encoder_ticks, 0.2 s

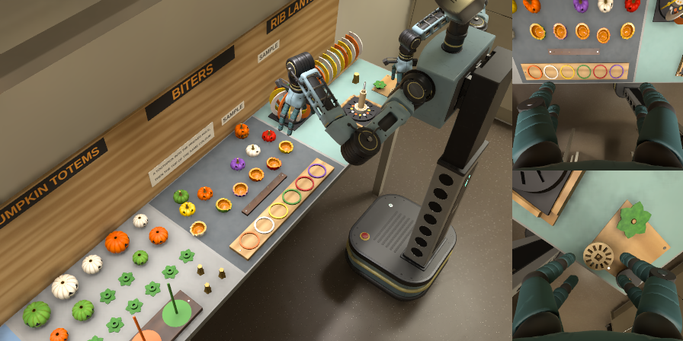R joints 92 74 -123 140 66 -70 120, 291 -232 83, 0 0 -100, 66 -75 0, 60, tips 19 -38 131, 19 38 131, -19 38 131, -19 -38 131. L joints -63 83 90 112 98 -116 107, 338 458 340, 0 0 -100, 0 -100 0, 112, tips 19 66 131, 19 -66 131, -19 -66 131, -19 66 131. Torso joints 738. Base. Camera -385 1499 1514, 44 -50 -75, -76 -64 -2
3099,2885,652,3645,2798,1248,3411,60,19,-38,131,19,38,131,-19,38,131,-19,-38,131,1335,2998,3067,3322,3160,733,3268,112,19,66,131,19,-66,131,-19,-66,131,-19,66,131,738,0,0,2048

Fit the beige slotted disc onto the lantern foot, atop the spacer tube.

3089,2876,646,3634,2786,1259,3415,61,19,-38,131,19,39,131,-19,38,131,-19,-38,131,1335,2998,3066,3322,3160,733,3268,112,19,66,131,19,-66,131,-19,-66,131,-19,66,131,738,0,0,2048
